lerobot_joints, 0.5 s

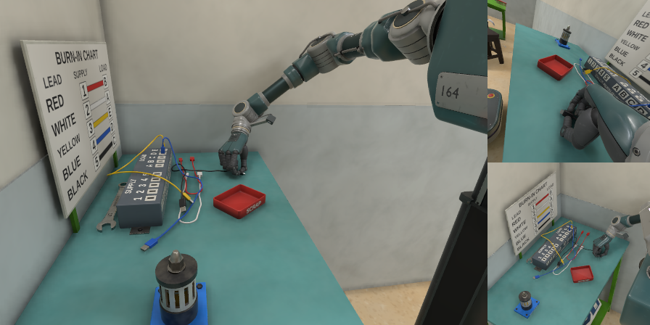R joints 33 83 -73 78 155 -53 -96, 382 -406 818, -7 28 -96, 62 77 18, 2, tips 18 33 106, 19 57 107, 6 43 73, -10 40 65, -21 39 59. Torso joints 737. Base. Camera 516 367 1194, -17 -91 -39, -98 17 4
{"j1.pos": 33.1, "j2.pos": 82.7, "j3.pos": -72.6, "j4.pos": 78.3, "j5.pos": 155.4, "j6.pos": -52.9, "j7.pos": -96.3, "grip.pos": 2, "thumb_x.pos": 18.0, "thumb_y.pos": 33.0, "thumb_z.pos": 105.7, "index_x.pos": 18.7, "index_y.pos": 57.0, "index_z.pos": 106.9, "middle_x.pos": 6.3, "middle_y.pos": 43.4, "middle_z.pos": 73.4, "ring_x.pos": -9.9, "ring_y.pos": 40.2, "ring_z.pos": 65.1, "little_x.pos": -21.2, "little_y.pos": 39.0, "little_z.pos": 58.9, "t1.pos": 737.1, "forward.pos": 0.0, "left.pos": 0.0, "turn_left.pos": 0.0}

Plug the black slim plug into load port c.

{"j1.pos": 33.1, "j2.pos": 82.7, "j3.pos": -72.6, "j4.pos": 78.3, "j5.pos": 155.5, "j6.pos": -52.9, "j7.pos": -96.4, "grip.pos": 0, "thumb_x.pos": 17.4, "thumb_y.pos": 35.6, "thumb_z.pos": 104.9, "index_x.pos": 18.7, "index_y.pos": 54.9, "index_z.pos": 106.9, "middle_x.pos": 6.4, "middle_y.pos": 43.5, "middle_z.pos": 67.5, "ring_x.pos": -9.8, "ring_y.pos": 40.1, "ring_z.pos": 60.1, "little_x.pos": -20.5, "little_y.pos": 39.0, "little_z.pos": 55.0, "t1.pos": 737.1, "forward.pos": -0.1, "left.pos": 0.1, "turn_left.pos": 0.0}
